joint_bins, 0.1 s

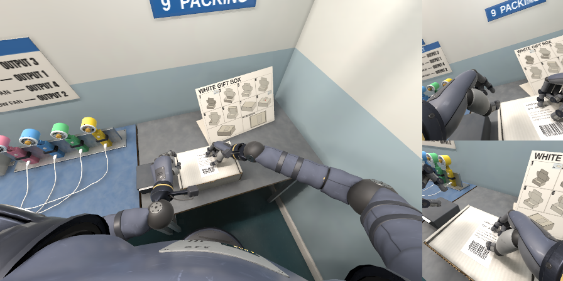R joints 45 27 -82 91 56 -29 38, 446 67 905, -29 46 -84, 83 56 2, 14, tips 12 29 125, 14 74 127, 6 43 74, -10 41 66, -22 40 59. L joints -10 42 -55 131 -59 -79 110, 383 185 991, 65 -7 -75, -67 -51 -53, 10, tips 15 -29 124, 15 -64 125, 7 -44 74, -10 -40 66, -21 -39 59. Torso joints 850. Base. Head 9 56. Camera 120 10 1549, 55 9 -83, 16 -99 0

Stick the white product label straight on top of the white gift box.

126 125 130 129 121 125 133 14 129 128 128 128 125 128 128 128 128 128 128 128 128 128 128 128 128 128 128 128 128 128 28 128 128 128 128 128 128 128 128 128 128 128 128 128 128 128 128 128 128 128 128 128
